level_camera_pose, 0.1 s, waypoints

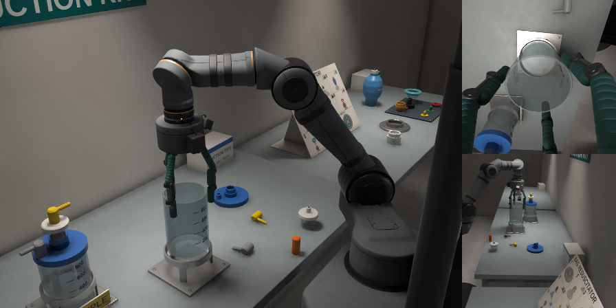R -113 545 915, 1 100 -1, 99 -1 13, 99. Camera 740, -1 42 91, 100 2 0
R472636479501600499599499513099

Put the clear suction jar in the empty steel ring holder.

R470644479500600500599500513093
